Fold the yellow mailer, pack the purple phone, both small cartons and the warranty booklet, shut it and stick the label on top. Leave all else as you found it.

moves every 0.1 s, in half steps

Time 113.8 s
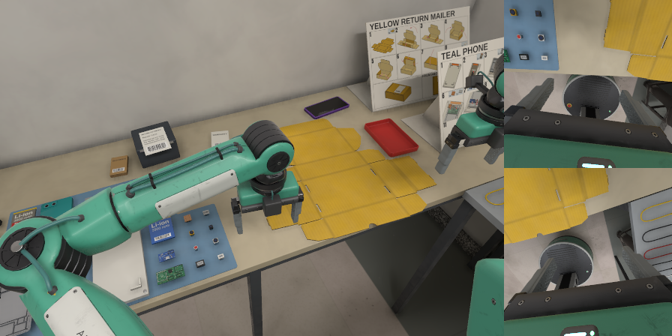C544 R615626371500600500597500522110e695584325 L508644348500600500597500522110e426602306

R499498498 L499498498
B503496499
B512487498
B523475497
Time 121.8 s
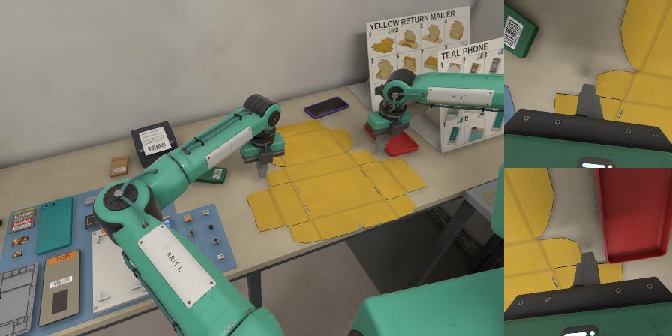C544 R596668431500600500596500529000e672593379 L506668405500600500596500528000e445614335

R502524499 L500544497
R499520498 L502526499
R499516498 L502516499
R499514498 L500514497
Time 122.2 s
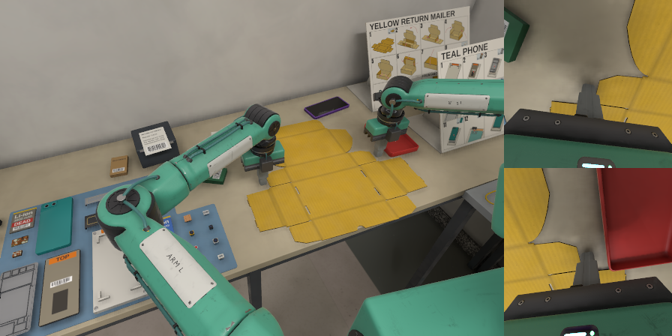C544 R596672431500600500596500529000e671596380 L506673405500600501596500528000e445617335

R500508497 L500512497
hold
hold
R496502498 L504510499
R493500498 L507506500
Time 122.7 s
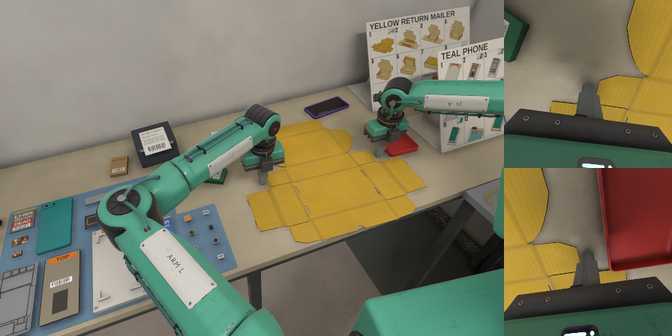C544 R595673431500600500596500529000e671596380 L506673405500600500596500529000e445618335

R489500496 L513504500
R489498496 L516500501
R492492496 L513494500
R495484496e494498502 L507486500e506488505
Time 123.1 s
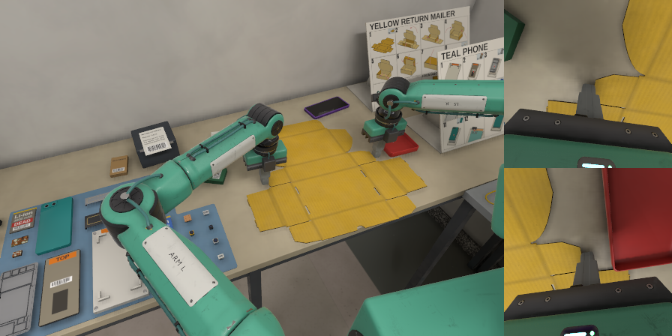C544 R594672431501600500596499529000e670596380 L508673405499600500596501529000e446617336

R492474496e492484499 L508474501
R490466493e490484500 L513466500
R483460490e487482500 L518462501
R476460491e484488502 L524458505
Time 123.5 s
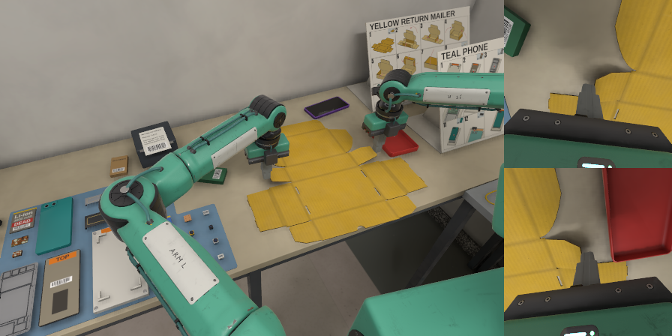C544 R593667430501600500596499529000e669592379 L509667406499600500596501529000e447614336

R466458488e477484502 L534456509
R456464485 L544462512
R443478481 L556478515
R434496479 L566496518
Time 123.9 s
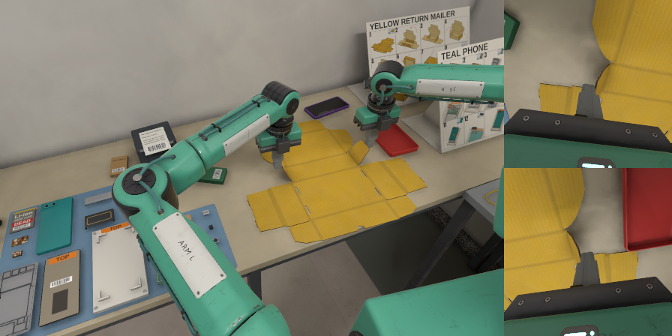C544 R583659427501600500596499529000e664589380 L518660408500600500596500529000e453610341

R434508479 L567508519
R439516479 L565516516
R446528481 L557528512500500500500
R456538485 L544538512
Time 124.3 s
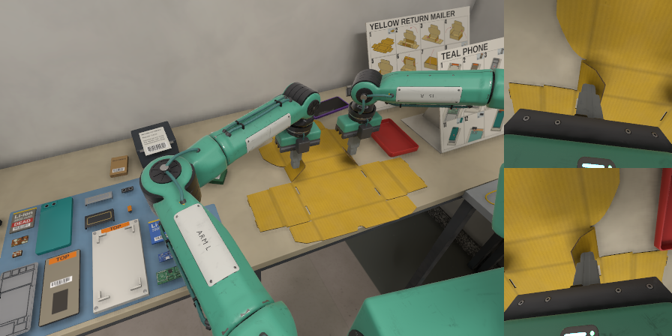C544 R571664424500600500596500529000e655590383 L531664412500600500596500529000e463612348

R473544490 L526542508e525516516
R489542496e483518508 L511540502
R498524497 L503524498
hold
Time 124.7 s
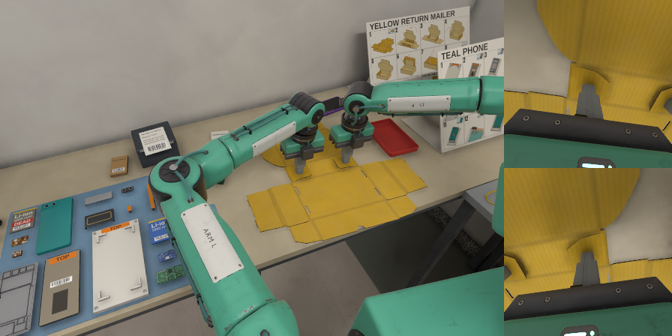C544 R569671423500600500596500529000e651593384 L533671413500600500596500529000e465615350

R500502497
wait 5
L500504497
hold
hold
R504472499500504500500 L498472501500502500500
R507440500500506500500 L495440504500504500500
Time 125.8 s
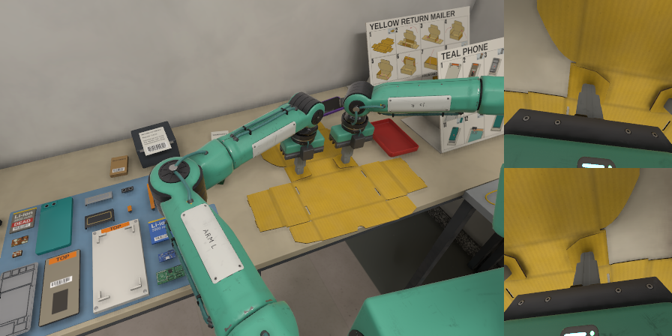C544 R569669423500600500596500528000e651593384 L533670413500600500596500528000e465614350

R514414499 L489414498500504500500
R526416491 L481416482
R551440464 L473442445
R572474436e581476471 L470474407e436488455
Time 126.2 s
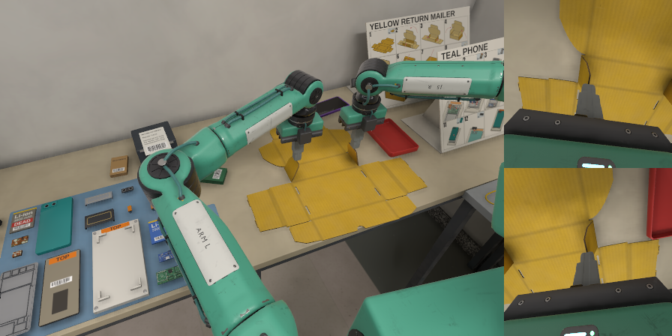C544 R575654421500600500596500526000e659585380 L529654409500600500596500526000e461608347

R584500419e595486466 L470500387e427498447
R585512411e596496465 L471512379
R583524410e592504463 L474524379
R583530410 L475530381
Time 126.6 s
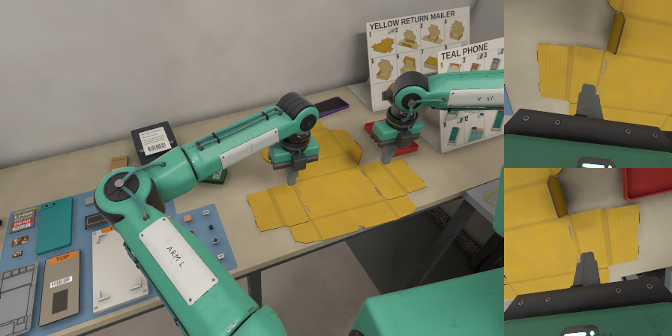C544 R592656403500600501596500527000e679583372 L524656385500600501596500526000e446608335

R581532409 L475532381
R577534412 L476534385
R557550432 L484550412
R534562459e526526491 L490564447
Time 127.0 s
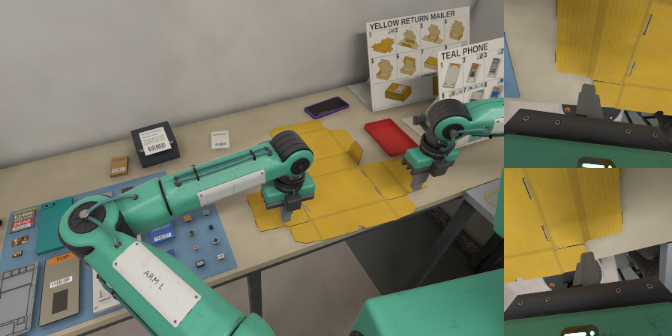C544 R607663386499600501596500526000e696588364 L519664363500600501596500526000e436613323

R515554484 L496554478
R504532495 L498532491
R500516497 L500518497
R499514496 L500514497
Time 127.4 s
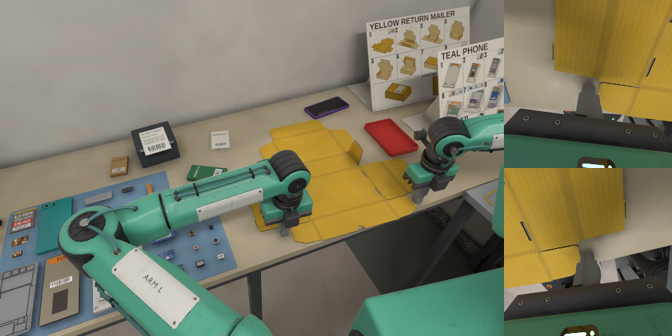C544 R609672384500600500596500526000e697591365 L519672360500600500596500526000e434617322

L502508499
hold
hold
R496504498 L504506499
R492502496 L508504501
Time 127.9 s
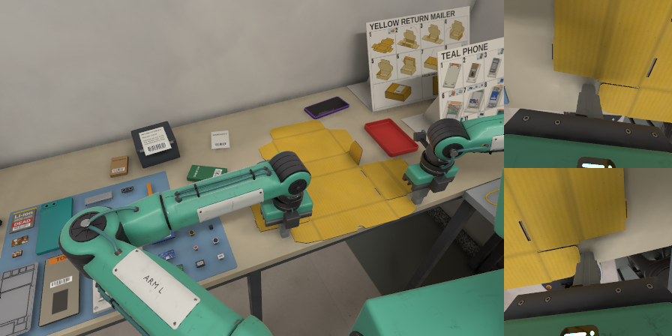C544 R609672384500600500596500526000e696591365 L519672360500600500596500526000e435618322

R489500496 L513502500
R489498496 L514500502e508496511
R492492496 L511494502e506492508
R495484496 L508486501
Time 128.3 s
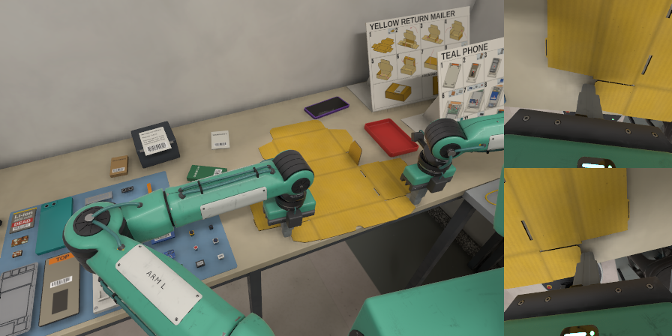C544 R607672384501600500596499526000e695591366 L520672361499600499596501527000e436616324

R492474496 L510476500
R488466494 L513468500
R482462493 L517462502
R477460492 L524458505
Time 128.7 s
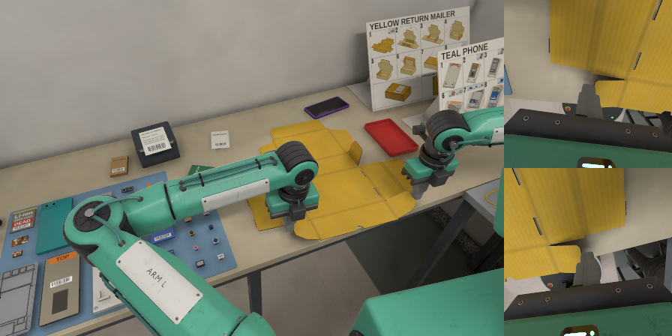C544 R606665383501600500596499526000e694588365 L522665361499600499596501527000e437614325

R467460490e475474506 L535458506
R458464487 L544466509
R444478485 L558480514
R434496482 L565496516
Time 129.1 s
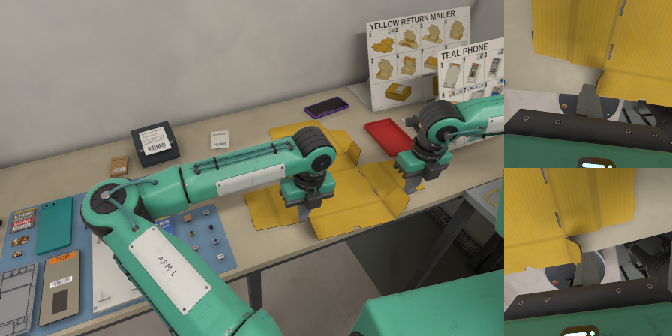C544 R597659381501600500596499526000e688583367 L531659363499600500596501527000e443610332

R431512482 L566508518
R436518481e436494531 L564516515e552500546
R444528482 L557528512
R456538485 L544538509
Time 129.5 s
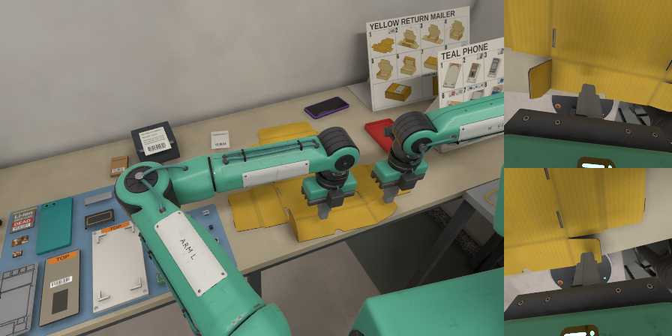C544 R584664378500600500596500526000e674582374 L543664367500600500596500526000e454610342

R473542490 L526544505
R489538496 L511540502
R498524497 L502522499
L502508499
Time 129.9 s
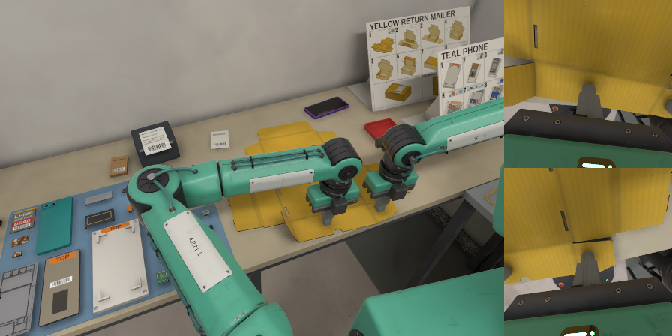C544 R582671377500600500596500526000e670585377 L546671368500600500596500527000e457615344

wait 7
L500500497
hold
hold
hold
hold
hold
L500496497
hold
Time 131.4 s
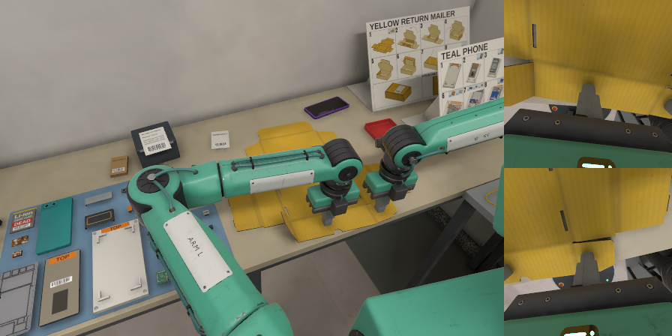C544 R582671377500600500596500526000e670585377 L546671368500600500596500526000e457615344

hold
hold
R507482500500502500500 L476496491500502500500
R517466500 L452492486
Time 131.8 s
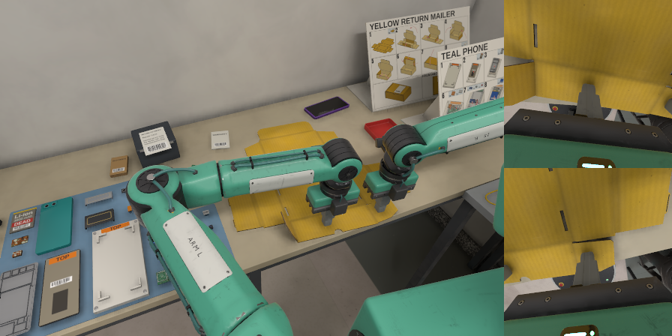C544 R582670377500600500597500526000e671585377 L545671367500600500597500526000e455615343

R532462503502502499500e539482478 L444492485500502500500
R547470510e551490474 L456498488
R559478515500502500500e561500471 L471510494
R560482517 L484518499
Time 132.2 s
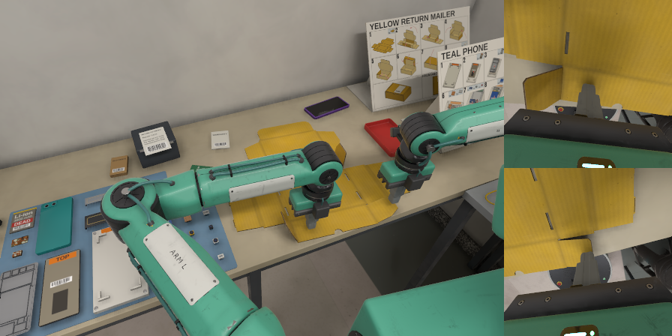C544 R591663379500600500597500525000e681583371 L535671365500600500597500525000e447615336

R540488510500500500500 L493514498
hold
hold
hold
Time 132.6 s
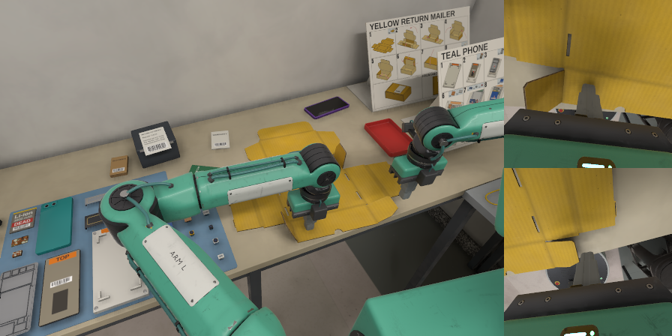C544 R596662380500600500597500525000e686584369 L535672365500600500597500525000e447616336

hold
hold
R499520498 L498508497
R497540500 L497510500
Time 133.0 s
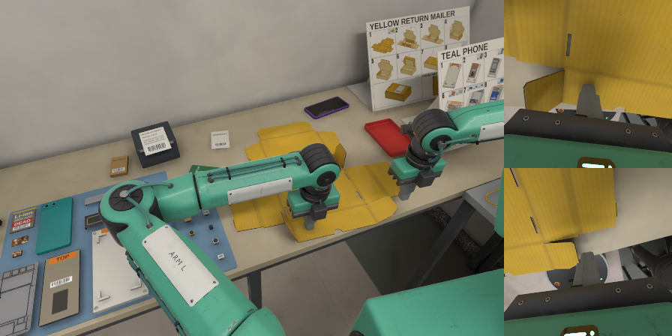C544 R596665380500600500597500525000e686584369 L535672365500600500597500525000e447616336

R496542498
R496528498
R493512498
R490504497
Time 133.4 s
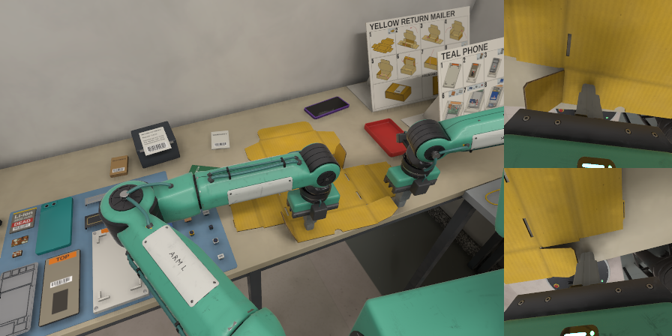C544 R595670380500600500597500525000e684587371 L535672365500600500597500525000e447616336

R488500497
R488498497e484492505
R490494497
R492486496
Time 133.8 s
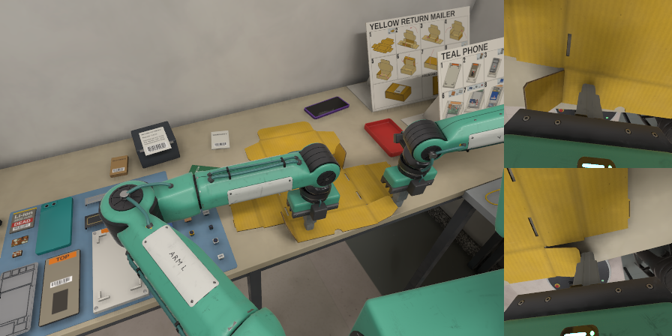C544 R593669380500600500597500525000e682586372 L534672365500600500597500525000e447616336

R489478496
R482470493
R473464490
R463462490
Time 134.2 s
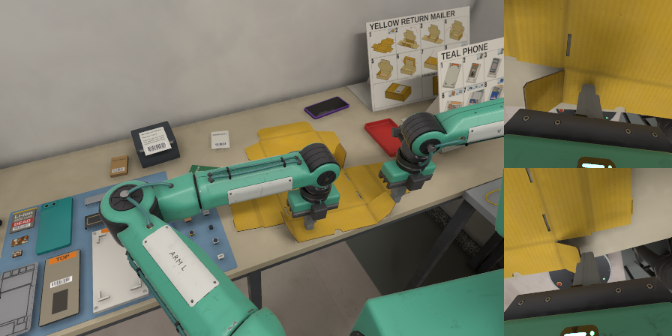C544 R589663379500600500597500525000e680583372 L534672365500600500597500525000e447616336

R448470487
R438482484e438482517
R433496481e430486520
R434508482e431496522
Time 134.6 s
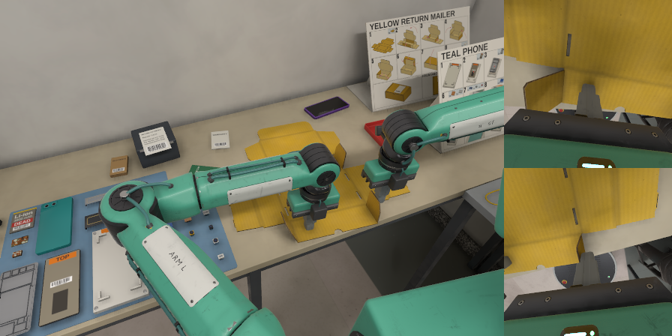C544 R579660376500600500597500525000e668579375 L534672365500600500597500525000e447616336

R441526485e437508523
R452538489
R470544493
R488542497 L496506498
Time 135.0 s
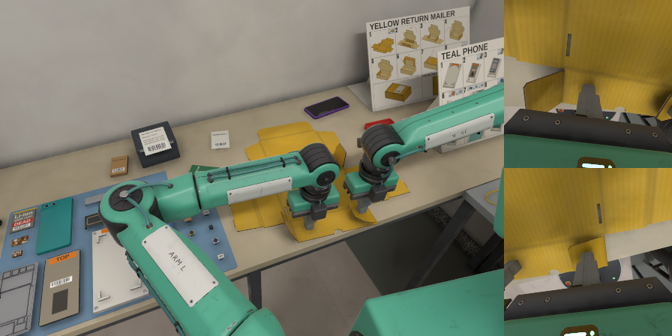C544 R568668373500600500597500525000e656582379 L534672365501600500597499525000e447616336

R499528498 L489480496
L481450494e486470485
R500502497 L471428492e479458476
L462426489
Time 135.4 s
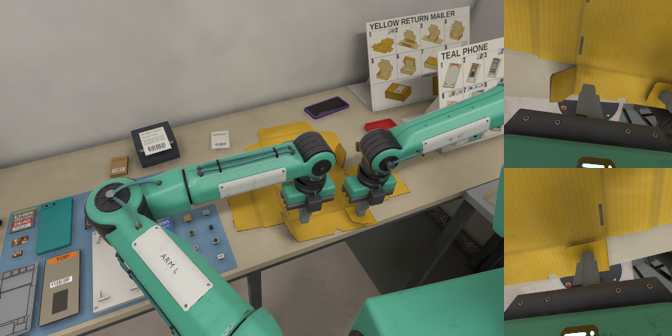C544 R568670374500600500597500525000e656584380 L530662364500600500597500525000e444611333

L446440485
L431458482500502500500
L422484479
L427504480
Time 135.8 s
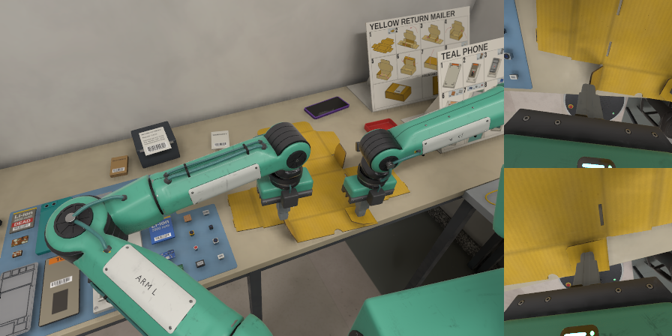C544 R568670374500600500597500525000e656584380 L515655361500600500597500524000e434608321

L464526489
L504536499
L542526509
L561510514e539496556
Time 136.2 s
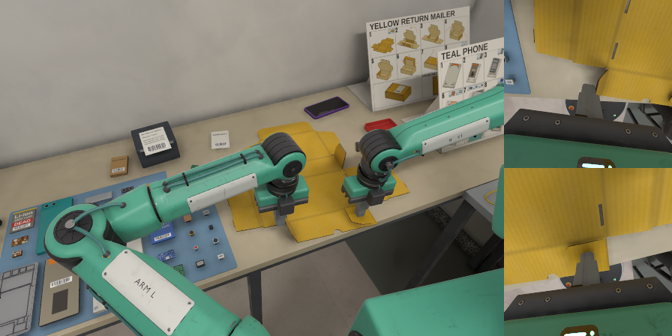C544 R568670373500600500597500525000e656584380 L517661361500600500597500524000e433612320

L569504515e546492561
L566508515e549496558
L558522514
L547536510
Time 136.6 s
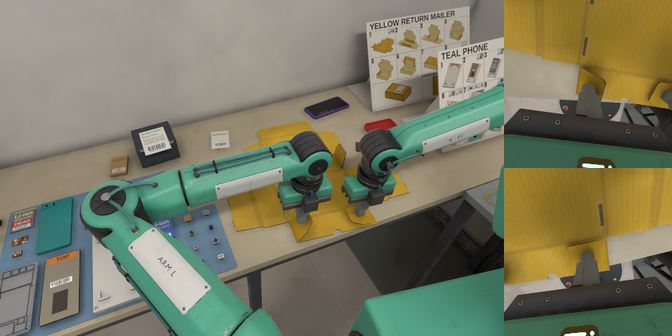C544 R568670373500600500597500525000e656584380 L530664364500600500597500524000e443611331

L529542506
L512540503
L503524500
hold
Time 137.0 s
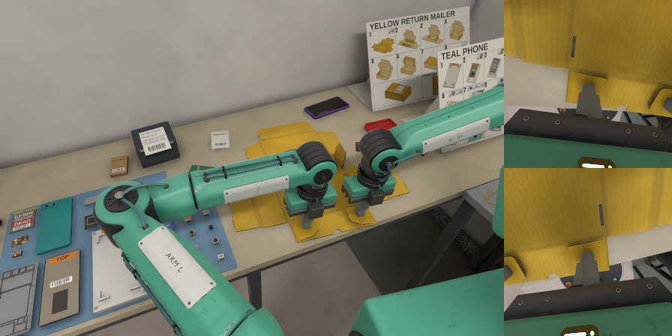C544 R568670373500600500597500525000e656584380 L533670365500600500597500524000e445615335

hold
L500504497
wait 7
R504474499 L498474497
R507442500e512472486 L496442495
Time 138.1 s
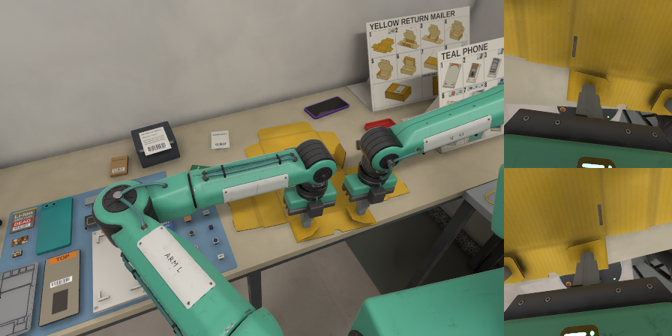C544 R568667374500600500597500525000e656583380 L532667365500600500597500524000e445614334

R513420498e522462479 L492418496
R520420493e529464478 L491422502500500500525
R526450471e530476483 L502458529
R532484449e525486486 L517496560500500500540
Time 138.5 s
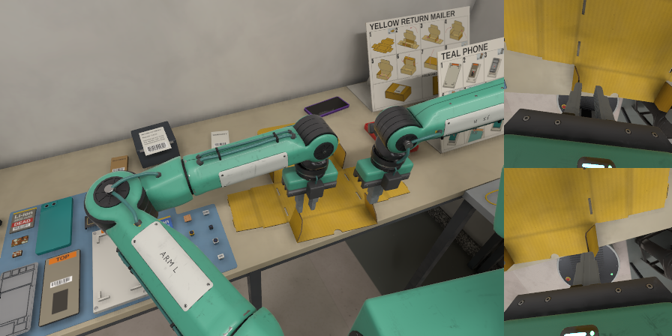C544 R572655371500600500597500525000e662576375 L531655367501600500597499524021e445607334

R534516442 L528522577500500500531
R532530449 L531530584501500502538
R527546472 L531532584
R519554496 L533532583500500500526
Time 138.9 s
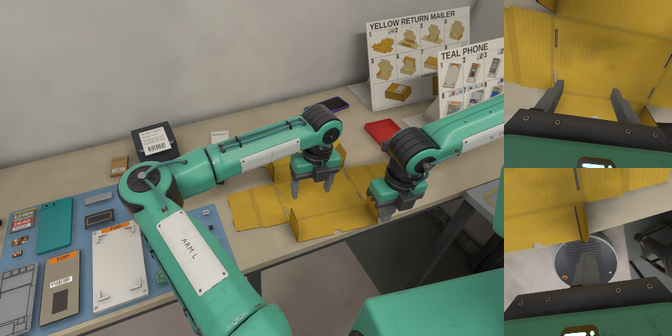C544 R578662362500600500597500525000e666577375 L538662386500600500597500524088e455610342

R511538504 L531532577e550514537
R504514502 L525532566503500500500
L514532539
R499498498 L506534515
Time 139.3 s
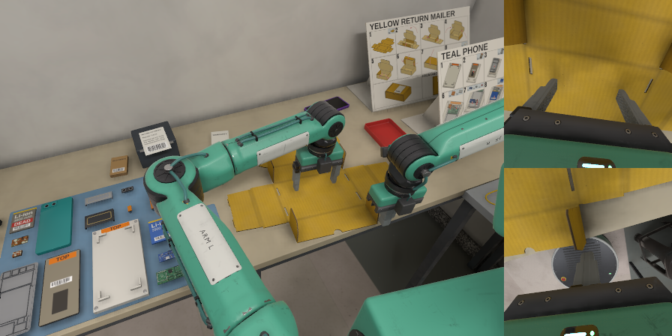C544 R579666363500600500597500525000e666580376 L542669398500600500597500524099e464613349

R496496508 L500536503
R495492516e497496500 L500534500
R496484518 L500522500
R495476516497500500500 L499520498
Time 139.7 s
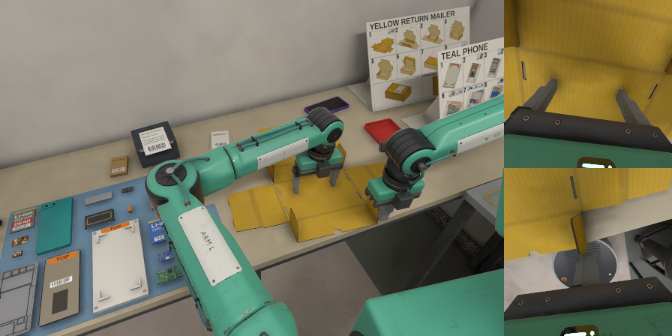C544 R579663366500600500597500525000e666579376 L542672398500600501597500524099e464616349

R496472521
R493470528497500500500
R491470534
R490474540499500498500
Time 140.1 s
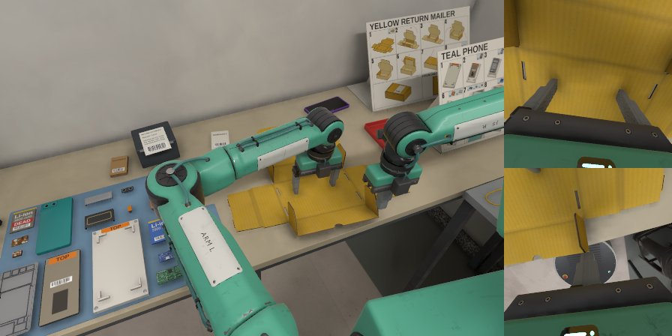C544 R577657371500600497597500525000e667578375 L542672398500600501597500524099e464616349

R489480546499502498500
R489486548499502498500
R489494548497500500500e486504505
R489500548
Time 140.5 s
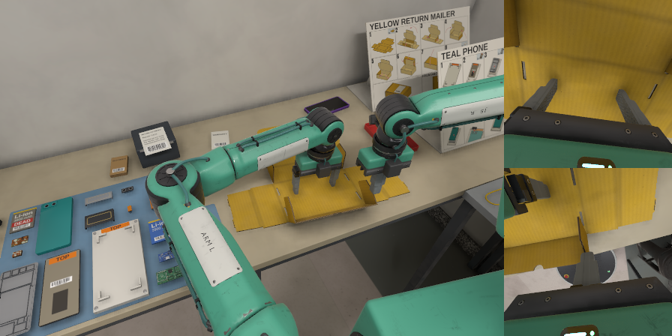C544 R575654380501600494597500525000e665579376 L542672398500600501597500524099e464616349

R488508544499500498500
R490512540
R491516534
R493518530498500501500
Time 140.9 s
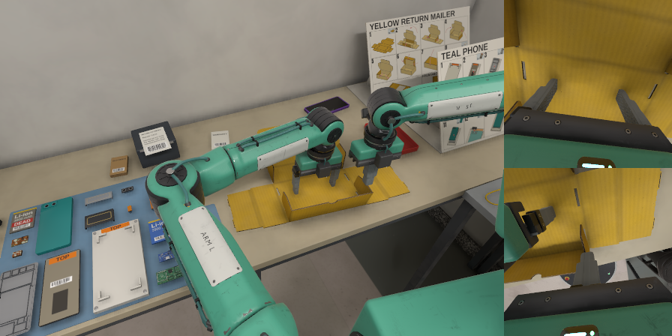C544 R573656388502600494597500525000e663581378 L542672398500600501597500524099e464616349

R496514518
hold
hold
hold
L500480500500500500488
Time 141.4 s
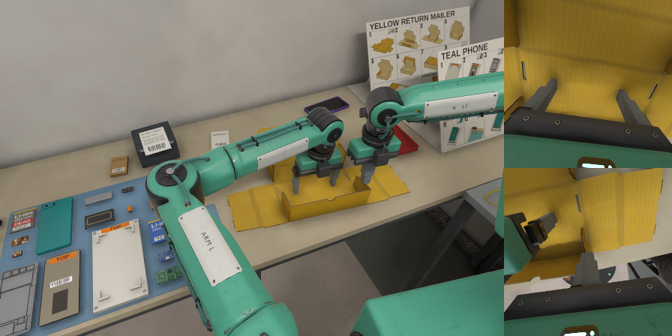C544 R573657389501600493597501525000e662582378 L542672398500600501597500524099e464616349

L495444504497500500471
L481416512490500497500
L465416516479500496480e500468497
L443428528467500492500e506478501
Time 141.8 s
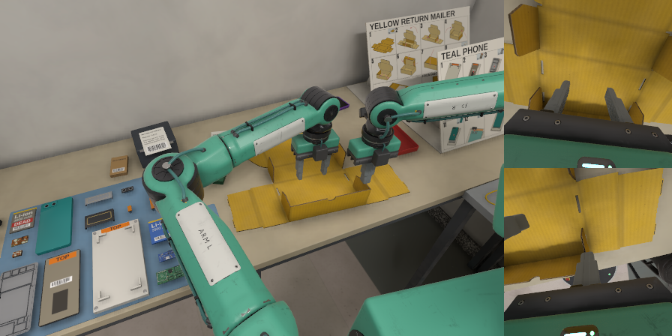C544 R573657390501600493597501525000e662582378 L538659401502600493597500525050e464610349

L428442537459500488495e516482508
L420462540456500488500e527474512
L422480539457500490500e539464516
L425492537460500490500e552470523
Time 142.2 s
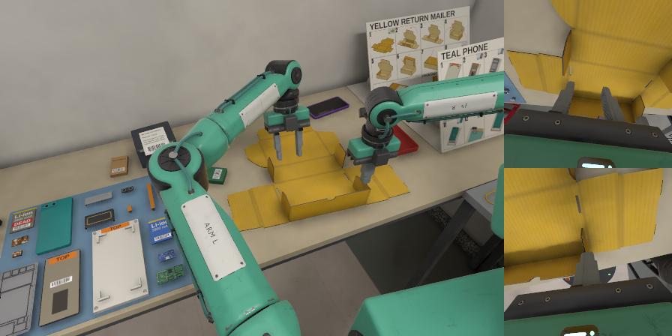C544 R573657390501600493597501525000e662582378 L523650409510592463597500525045e468605350

L426502535464500492500e566484531
L450522520476500495500e548506524
L478542501489500498500e520522513
L496558488
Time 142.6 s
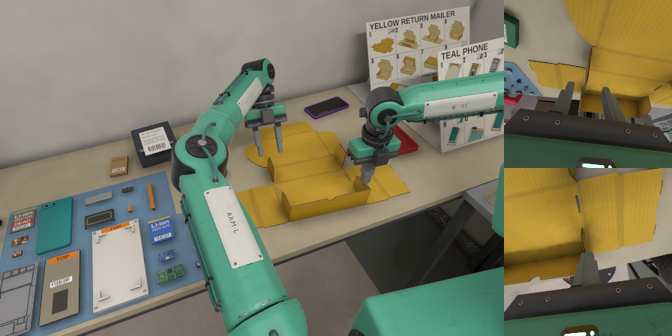C544 R573657390501600493597501525000e662582378 L512655414514583446597499525045e476604354

L501560484498500501485
L502552486
L502542489500500500482
L502524493
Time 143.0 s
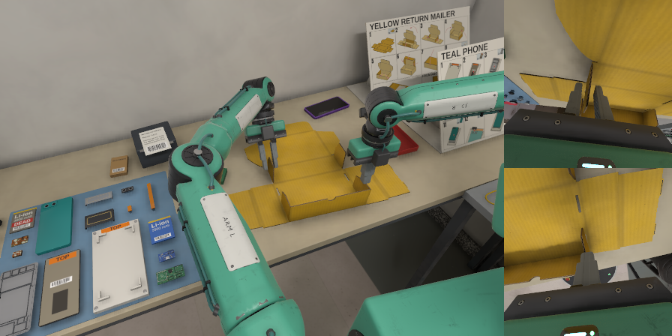C544 R573657390501600493597501525000e662582378 L512666411514583445597500525015e473610354

L502508496503500500485
hold
L502498499500500500500
hold
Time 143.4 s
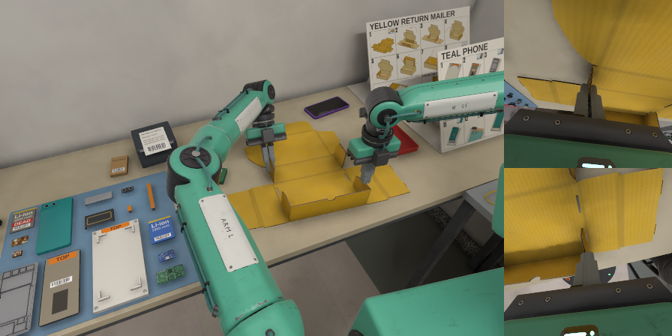C544 R573657390501600493597501525000e662582378 L512667411514583446597500525002e473610354

hold
hold
L502494493515500504500
L503490490533500508500e452466473
